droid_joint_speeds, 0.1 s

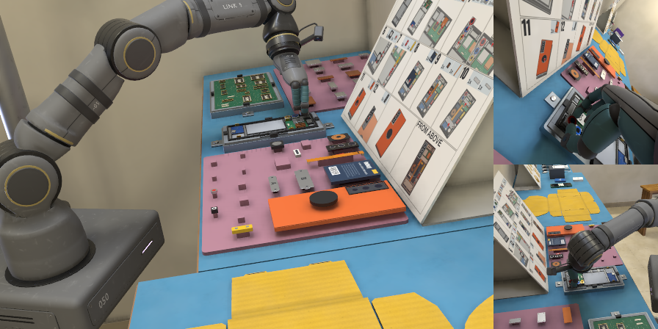R joints -46 47 10 48 -39 105 121, 446 313 24, 3 1 -100, 34 -94 0, 5, tips 15 26 90, 15 51 91, 5 37 55. Torso joints 367. Base. Camera 667 -633 352, -32 86 -39, 95 28 -14

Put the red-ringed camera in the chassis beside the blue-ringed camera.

[-0.01, -0.01, -0.01, 0.04, 0.00, -0.02, 0.05, 1.00, 0.000, 0.000, 0.000, 0.000, 0.000, 0.000, 0.000, 0.000, 0.000, 0.000, 0.000, 0.000, 0.00]
